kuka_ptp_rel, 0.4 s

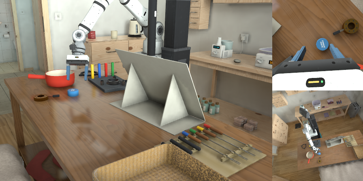R joints -93 47 92 41 28 -78, -37 653 90, -32 29 -90, 68 73 0, 82. Torso joints 513. Base. Camera -1220 1269 449, 72 -62 -31, -65 -76 1

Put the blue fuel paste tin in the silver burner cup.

PTP_REL {A1 -0.77, A2 1.60, A3 -2.56, A4 -5.95, A5 -1.71, A6 12.42}
